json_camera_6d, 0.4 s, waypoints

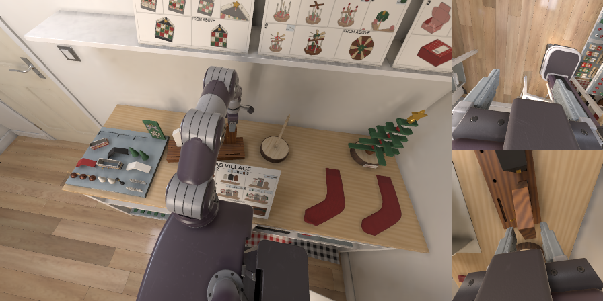R 31 -134 966, 0 51 86, -4 -86 51, 44. L -433 708 299, 0 52 86, 17 -84 51, 94. Base. Head -80 59. Camera 962, 0 -52 -86
{"right": {"position": [0.031, -0.134, 0.966], "rotation": [-0.999, 0.037, -0.020, -0.042, -0.860, 0.508], "gripper": 0.044}, "left": {"position": [-0.433, 0.708, 0.299], "rotation": [-0.985, -0.148, 0.091, 0.174, -0.844, 0.508], "gripper": 0.094}, "base": [0.000, 0.000, 0.000], "head": [-1.396, 1.029]}

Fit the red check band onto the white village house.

{"right": {"position": [0.012, -0.149, 0.932], "rotation": [-0.998, 0.055, -0.032, -0.064, -0.855, 0.515], "gripper": 0.044}, "left": {"position": [-0.433, 0.708, 0.299], "rotation": [-0.985, -0.148, 0.091, 0.174, -0.844, 0.507], "gripper": 0.094}, "base": [0.000, 0.000, 0.000], "head": [-1.396, 1.029]}
